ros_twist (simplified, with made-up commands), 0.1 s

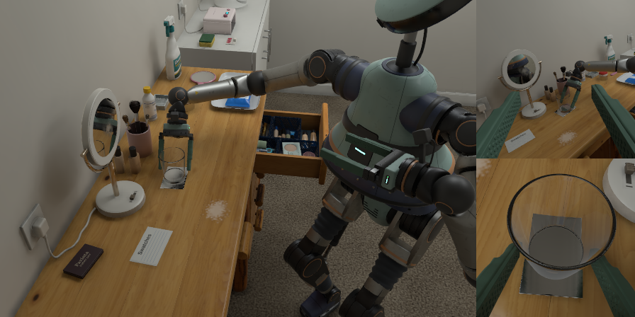R 477 -445 33, 43 51 -74, 76 -65 -1, 80. L 393 118 412, 15 -99 -7, -99 -14 -9, 80. Camera 989 567 939, -48 -63 -62, -80 60 1

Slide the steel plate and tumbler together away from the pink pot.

right_twist: {linear: {x: -0.066, y: -0.082, z: -0.033}, angular: {x: -0.02, y: 0.06, z: 0.00}}
right_gripper: {position: 0.080}
left_twist: {linear: {x: 0.000, y: 0.000, z: 0.000}, angular: {x: 0.00, y: 0.00, z: 0.00}}
left_gripper: {position: 0.080}
